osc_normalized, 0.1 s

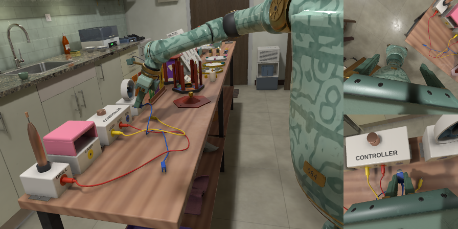R 468 -562 93, 44 -14 -89, -31 -95 0, 17. L 412 -5 437, 0 0 -100, 0 -100 0, 110. Base. Camera 444 367 406, -10 -92 -37, -99 14 -9

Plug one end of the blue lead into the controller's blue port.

[-0.003, -0.022, 0.000, -0.005, 0.000, -0.034, 0.84, 0.000, 0.000, 0.000, 0.000, 0.000, 0.000, -1.00, 0.000, 0.000, 0.000]
